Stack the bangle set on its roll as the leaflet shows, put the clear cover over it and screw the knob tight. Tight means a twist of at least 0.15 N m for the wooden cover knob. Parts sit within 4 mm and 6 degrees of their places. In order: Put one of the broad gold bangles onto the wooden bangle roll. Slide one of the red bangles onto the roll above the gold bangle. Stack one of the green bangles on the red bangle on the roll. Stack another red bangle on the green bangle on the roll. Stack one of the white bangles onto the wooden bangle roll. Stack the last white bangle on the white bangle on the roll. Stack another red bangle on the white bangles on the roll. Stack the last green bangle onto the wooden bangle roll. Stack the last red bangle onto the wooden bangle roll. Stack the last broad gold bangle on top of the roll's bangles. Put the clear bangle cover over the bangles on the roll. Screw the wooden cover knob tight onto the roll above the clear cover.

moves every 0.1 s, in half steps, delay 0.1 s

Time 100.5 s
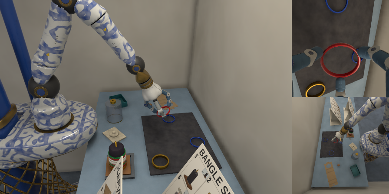C529 R512630448543590507584463460063t500460647i534520647m465520647e435512437

R421484416486496512500
R424486416487496518500
R426486415489496529500
R426484415490494535500
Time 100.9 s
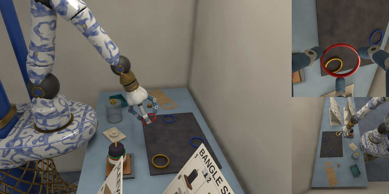C529 R496627430535594501588467466063t500460647i534520647m465520647e422507430

R429484418494494540500
R432486419497496540500
R429490418501498534500
R428496419501498527500
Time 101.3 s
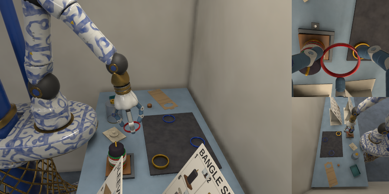C529 R480624413510599499595490471063t500460647i534520647m465520647e416506427

R437518432501498518500
R457542451
R478546473500500504500
R492536490
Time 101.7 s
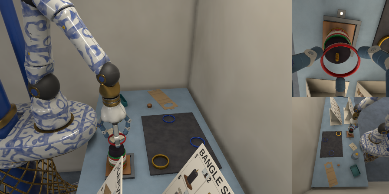C529 R468629401501600500596499472063t500460647i534520647m465520647e417506424

R499518498
R500506500
hold
hold
R498502501
